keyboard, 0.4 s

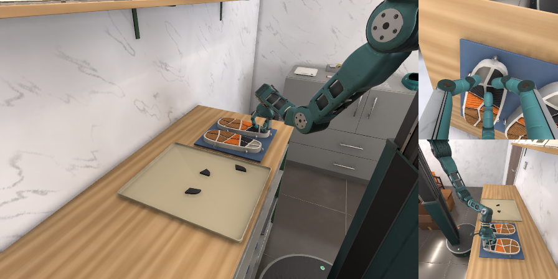R 262 570 1074, -7 96 26, -69 14 -71, 27, tips 0 -25 152, 14 8 147, -21 12 152. Base. Camera 622, 0 51 86, 100 -1 0

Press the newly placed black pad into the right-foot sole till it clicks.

> r8 z13 index 7 4 3 middle 0 0 1
